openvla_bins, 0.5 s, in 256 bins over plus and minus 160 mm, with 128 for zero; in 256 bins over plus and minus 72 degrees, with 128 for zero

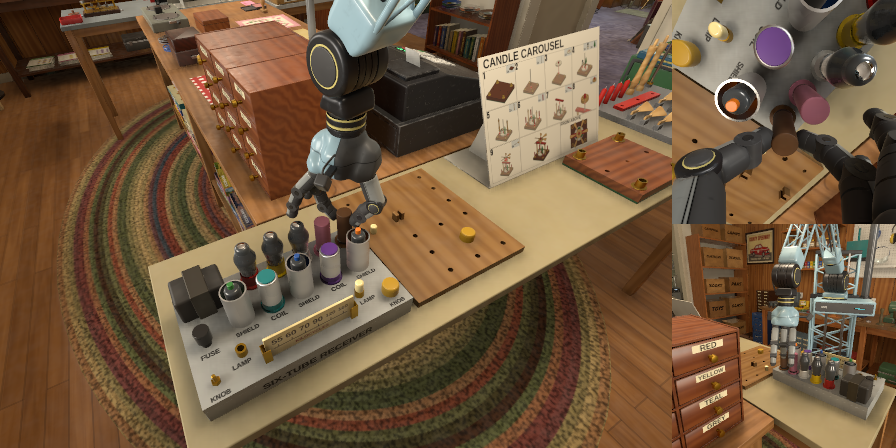R 16 -19 672, 0 72 70, -90 -30 31, 21, tips 0 -23 174, 30 94 176, 0 21 177, -30 95 176. Camera 560, -3 -73 -68

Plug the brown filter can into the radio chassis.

127 124 123 128 128 128 40 128 100 142 128 128 128 128 171 154 128 128 128
